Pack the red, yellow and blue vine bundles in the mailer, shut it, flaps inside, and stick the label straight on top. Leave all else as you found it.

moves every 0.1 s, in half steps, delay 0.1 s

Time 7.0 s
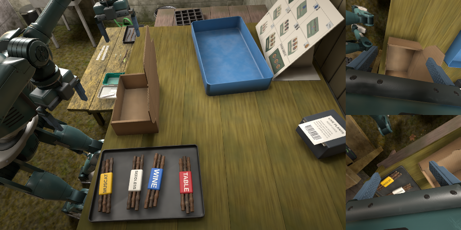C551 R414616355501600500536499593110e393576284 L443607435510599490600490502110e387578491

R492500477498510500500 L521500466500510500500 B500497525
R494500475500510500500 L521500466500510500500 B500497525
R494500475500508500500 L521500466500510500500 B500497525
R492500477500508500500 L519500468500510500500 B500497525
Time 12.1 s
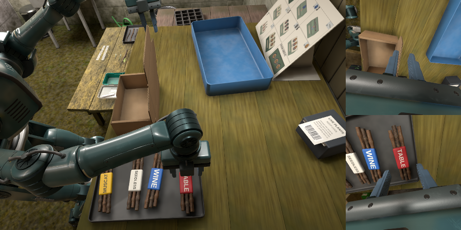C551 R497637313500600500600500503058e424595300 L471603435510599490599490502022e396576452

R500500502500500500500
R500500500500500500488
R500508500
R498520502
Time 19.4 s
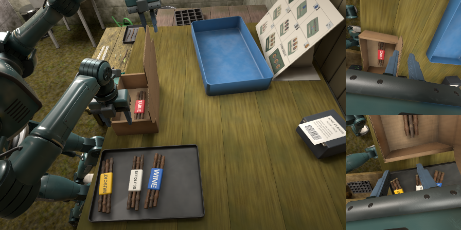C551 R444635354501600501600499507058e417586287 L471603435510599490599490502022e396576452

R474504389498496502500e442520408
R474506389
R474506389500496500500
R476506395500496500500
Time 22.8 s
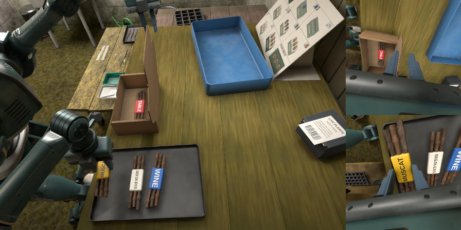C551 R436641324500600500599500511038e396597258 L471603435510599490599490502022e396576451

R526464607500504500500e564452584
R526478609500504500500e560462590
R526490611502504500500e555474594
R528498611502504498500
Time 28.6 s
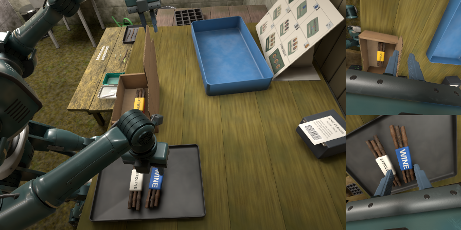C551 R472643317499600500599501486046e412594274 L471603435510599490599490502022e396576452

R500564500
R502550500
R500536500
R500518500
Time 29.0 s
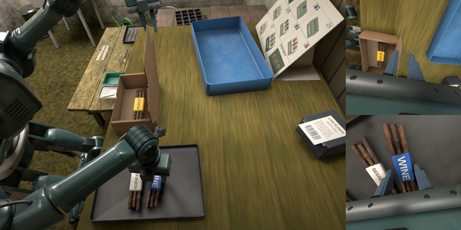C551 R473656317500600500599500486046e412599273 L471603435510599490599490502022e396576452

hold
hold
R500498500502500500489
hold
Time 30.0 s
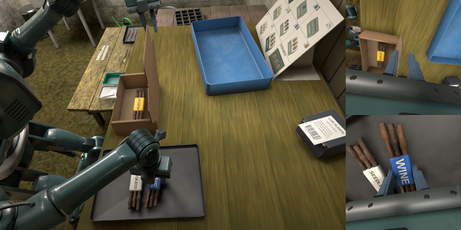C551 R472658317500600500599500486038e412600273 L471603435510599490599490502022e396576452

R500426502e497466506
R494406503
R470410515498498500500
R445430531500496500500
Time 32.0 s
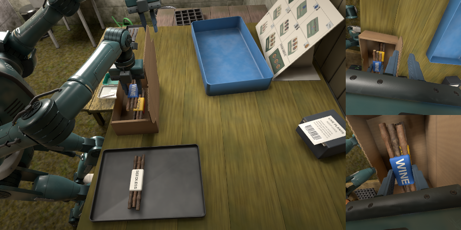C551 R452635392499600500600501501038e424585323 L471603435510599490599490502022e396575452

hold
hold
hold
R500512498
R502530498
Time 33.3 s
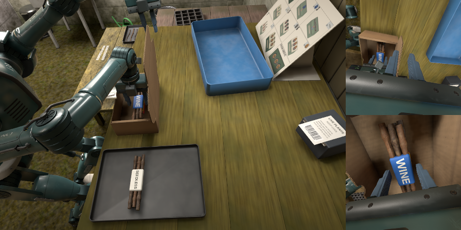C551 R453651392500600500600500502058e426592323 L471603435510599490599490502022e396575452

hold
R500480500
R500458498
R500428496
R503410490500500500464
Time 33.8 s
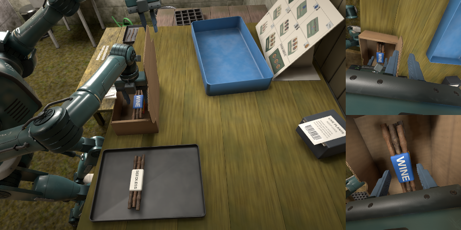C551 R453645392500600500600500502058e425589322 L471603435510599490599490502022e396575452

R505406470502500498500
R507416446502500496500e483458450
R507426426504500496500e480462432
R508428418504500496500
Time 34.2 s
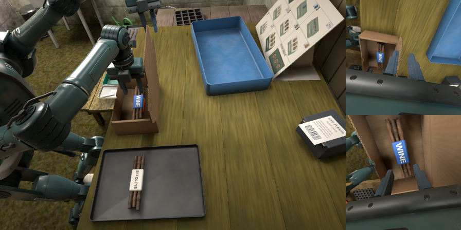C551 R454629386502600501600498502040e423582317 L471603435510599490599490502022e396575452

R508428416504500496500
R510426419504500496500
R521426422507500495500
R537432425507500495500
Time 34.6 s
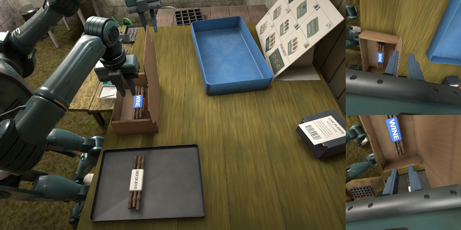C551 R455613369505600505600495502022e418577302 L471603435510599490599490502022e396576452

R562452438505500494500
R579472451504500496500
R573490469502500496500
R552498481
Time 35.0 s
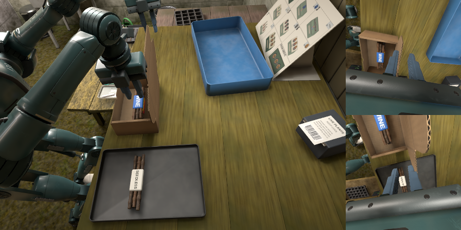C551 R466602355508599510600491502022e416576298 L471603435510599490599490502022e396576452

R527502492500500498500
hold
hold
hold
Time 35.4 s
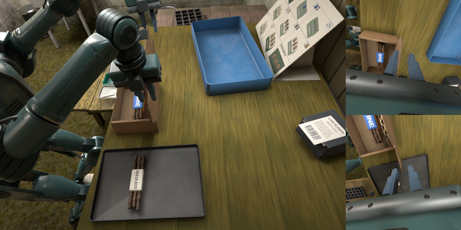C551 R474602352509599510600491501022e417577300 L471603435510599490599490502022e396576452

hold
R498506502500500504500 L498510500499500506500
R496518502501500510500 L496520500499500512500
R494536501501498514500 L496538498499500514500
R494548501499498512500 L496550498499500512500
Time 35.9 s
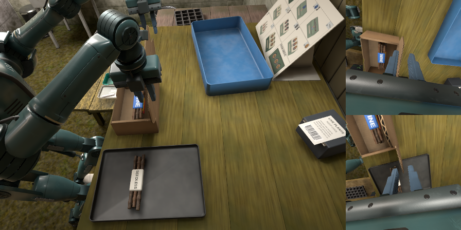C551 R473604353506599511600494501022e418577301 L470605435506599490600494502022e397577450

R494548501499500508500 L498548500499500508500e503514514
R498538500 L498538500500500504500
R500522498 L500520498
L500508500
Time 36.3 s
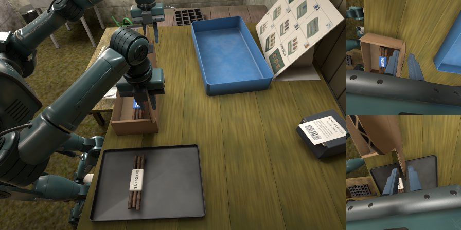C551 R472613353500599511600500502022e420582299 L470614435500599489600500502022e398580452

hold
R500498500500500500497 L500500500500500500497
hold
R500500500500500500497 L500500500500500500497
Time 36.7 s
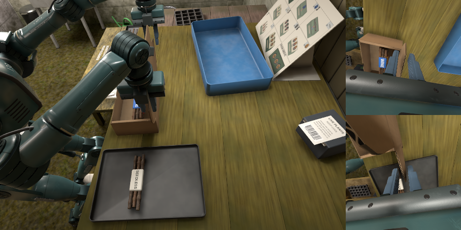C551 R472614353500599511600500502019e420582299 L470615435500599489600500502019e398581452

hold
R500500500500500500497 L500500500500500500497
hold
R500500500500500500497 L500500500500500500497
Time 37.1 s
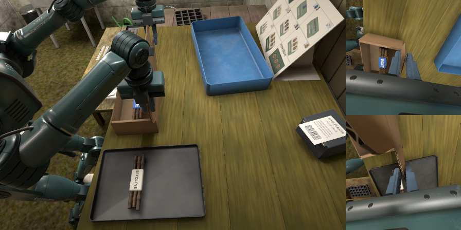C551 R472614353500599511600500502013e420582299 L470616435500599489600500502013e398581452

hold
R500500500500500500497 L500500500500500500497
hold
R500500500500500500497 L500500500500500500497
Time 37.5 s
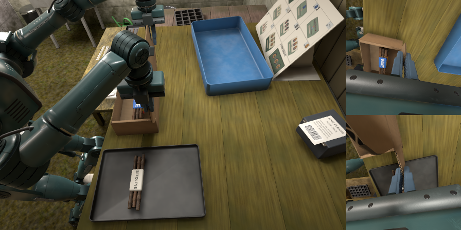C551 R472614353500599511600500502004e420582299 L470616435500599489600500502004e398581452

hold
hold
hold
R496500500500504500500 L496498500500494500500
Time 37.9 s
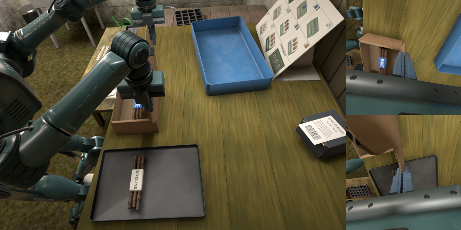C551 R472614353500599511600499502001e420582299 L470616435500599489600500502002e398581452

R492502501500512502508 L492498499500488500508
R488502501500522502500 L488498499500478500500
R486502501500528502500 L486498499500470500500
R484502502500534502500e491488489 L484500497500464500500
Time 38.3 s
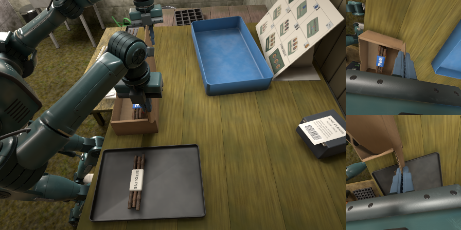C551 R471614353501599511600500491002e419582297 L468615435501599490599500514002e397580455

R484502504498538502500 L482500494500462500500
R484502504498540502500 L482500494500460500500
R484502504498540502500 L483498490500460500500e480480518
R483502506498540502500 L485498491500460500500
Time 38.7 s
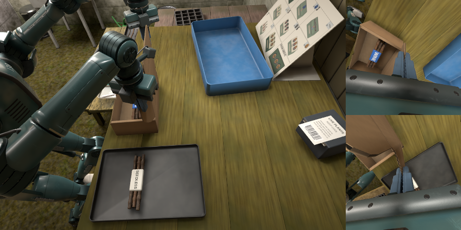C551 R467614354504599510593500464002e417580295 L465616434504599490592500540002e393578462

R485502507498542502500 L485498489500460500500
R485502509498542502500 L485500489500458500500
R487502509498540502500 L485500487500458500500
R487502511498540502500 L487500485500460500500
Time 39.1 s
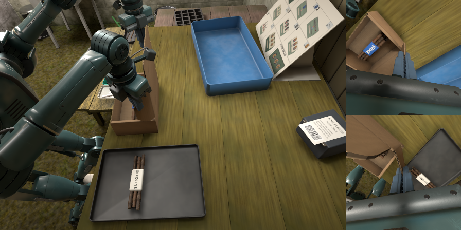C551 R464614356507599509579500438002e416578294 L461615432507599492576500565002e390574465

R489502511498540502500 L487500485500460500500
R489502511500540502500 L490500483500460500500e488482499
R491502513500540502500 L490500483500460500500e490480495
R491502513500540502500 L492498481500460500500e493484493
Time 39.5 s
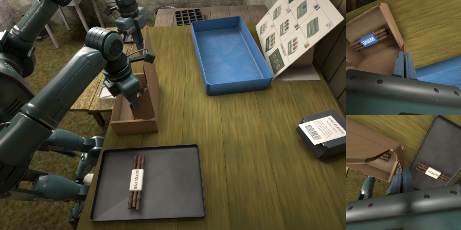C551 R462614358509599506558500418002e415576294 L459616429509599495553500585002e388572466

R493502513498542502500 L494500481500460500500e495488491
R495502516498542502500 L494500481500460500500e495488489
R495502516500540500500 L494500481498462498500e495486489
R493504513500538498500 L494502481498462496500
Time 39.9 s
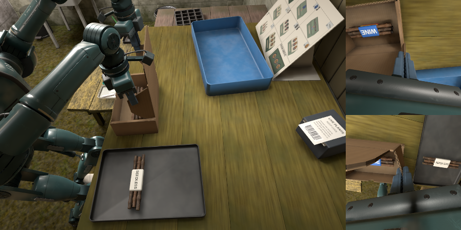C551 R460614362511599503528500404002e415573298 L457616424510599498523500597002e386568463

R489506513501538494500 L492502481499464492500
R485510513501534488500 L486506483500466484500
R479514510502530482500 L481512486498470478500
R475518506502522474500 L477516490499480472500
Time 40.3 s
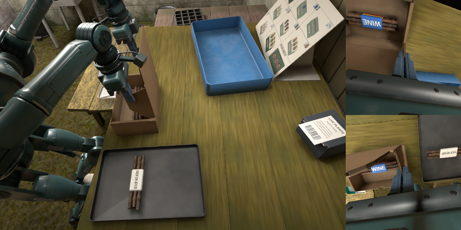C551 R458615364519598501506500400002e414571298 L454617421518598501501499600002e384565464

R472524503503514470500 L474522494499488468500
R470528499503506466500e476484474 L472526497499494464500e449478533
R468530497501502466500 L472530499499498464500
R470532497501500468500 L472532499501498466500
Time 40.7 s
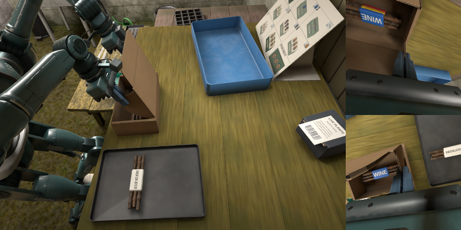C551 R451620365546589501498502400002e408567292 L448622420546589501494502600002e372560472

R474536498501500466500 L476536502501498466500e474498524
R476538496499500468500 L478538502501500466500e487514529
R478538496497498468500 L480540504503502468500e501528530
R482538494497496470500 L484540504505504470500e511536529
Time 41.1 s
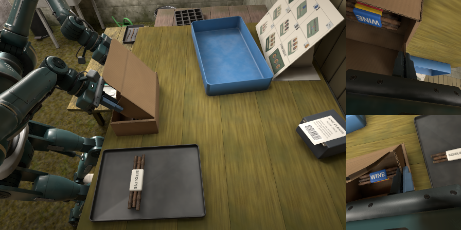C551 R447626365566575501499502400002e407566291 L444628420566575502495502600002e368560477

R484536495495494471500 L487538505507504472500e518536522
R490530495496498480500 L494532503504502480500e519528512
R494522497499500488520 L496524502501500488500e516518505
R496514498500500496500 L500516502500500496500e510508501
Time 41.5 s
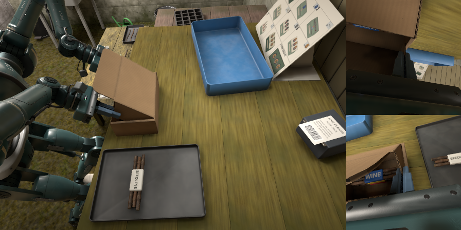C551 R444632364580559502503500400002e408565296 L441634420581559501498500600002e370567481

L500510502
hold
hold
hold
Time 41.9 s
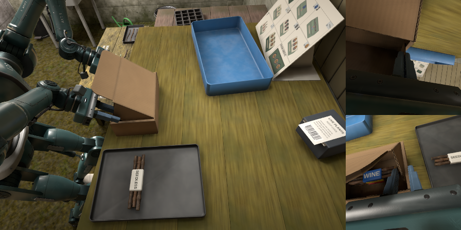C551 R443633364581559502503500400022e409566297 L441635420582557501499500600002e372568481

hold
R480480504500502504500
R460460502499502508500
R458448478499502516500
R473450449500500526500
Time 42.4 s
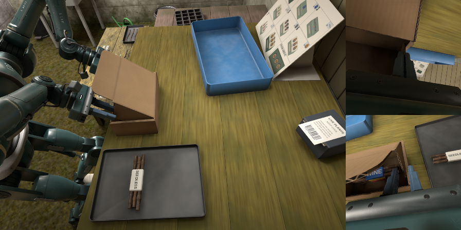C551 R439629364579561502502500400022e407563297 L441635420582557501499500600002e371568481

R501460430501500532500
R527472426501500532500e459540398
R554480439499500530500e476538433
R572482461497500530500e499528472
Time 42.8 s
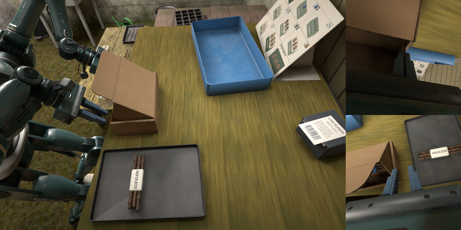C551 R438621351565576502502501400022e398567277 L441635420582557501499500600002e371568481

R582486486497500528500e521512510
R584490508498500524540e533498537
R575496531498500518540
R566504546499500514540
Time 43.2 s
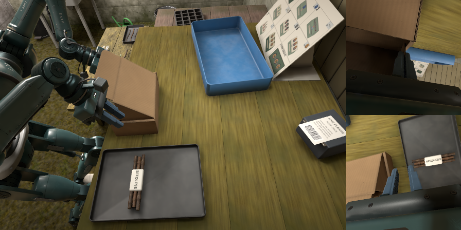C551 R454617347548588501502500400024e401570277 L441635420582557501499500600002e371568481

R557514560501500510540
R548524569501500508540
R543532576499500508540
R541538580499500508540
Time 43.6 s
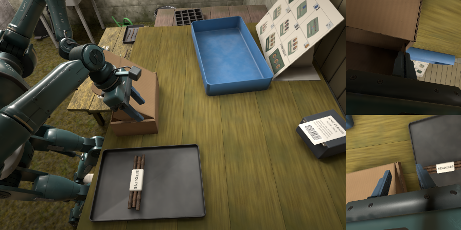C551 R467620358539592501502500400060e410570291 L441635420582557501499499600002e371568481

R537544580499500506540
R531548575500500504532
R526554569
R520556560
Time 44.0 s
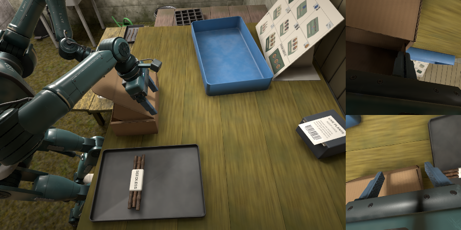C551 R474629374534594500502499400096e419575309 L441635420582557501499499600002e371568481

R512556543
R506552527
R501538512
R499524506e502504504
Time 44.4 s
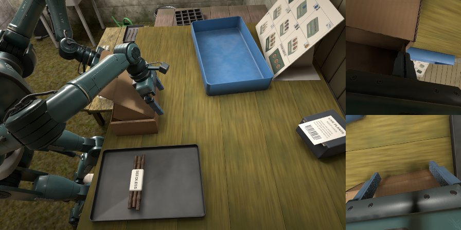C551 R477640384534594500502499400110e422581319 L441635420582557501499499600002e371568481

Re500498502
R500504502
R500500500
hold
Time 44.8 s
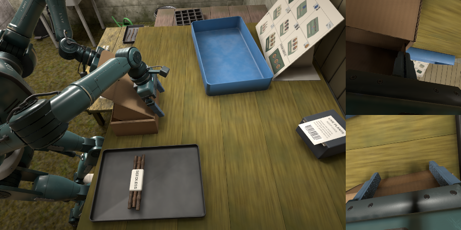C551 R477644385535594500502500400110e423582320 L441635420582557501499500600002e372568481

L500500500500500500500
hold
R500500500
hold
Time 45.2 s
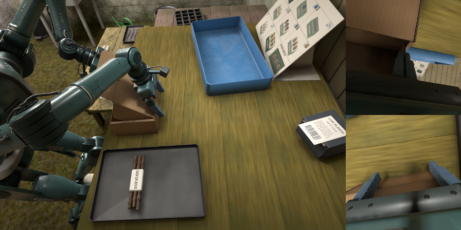C551 R477644385534594500502500400110e423582320 L441635420582557501499499600002e372568481

L502500500500500500522
hold
hold
hold
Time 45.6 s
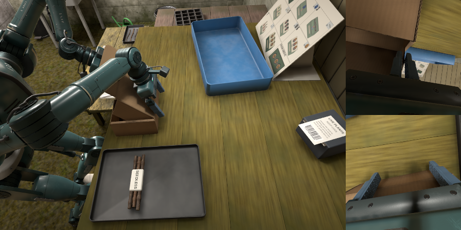C551 R477643385535594500502500400110e423582320 L441635420582557501499499600013e372568481

hold
hold
hold
R498504500 L488496501499498506500
R496504500502498500500 L472488503499498510500
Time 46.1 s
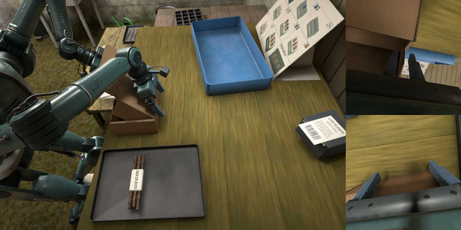C551 R477643385534594500502500400110e423582320 L441635420582557501499499600024e372568481

R496506500 L454472502501502514500
L440460498502508518500e436466514
R498506498 L446458493506518519500
L461466488510526517500e454492518
